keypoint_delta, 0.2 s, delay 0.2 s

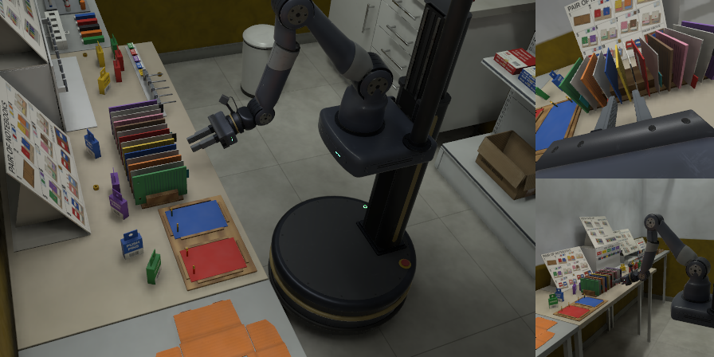R -142 1101 1320, -87 33 -36, -38 1 93, 29. Base. Camera 1182, 5 68 73, 100 -7 0

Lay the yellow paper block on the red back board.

R494508503491485511500484489 B500500500
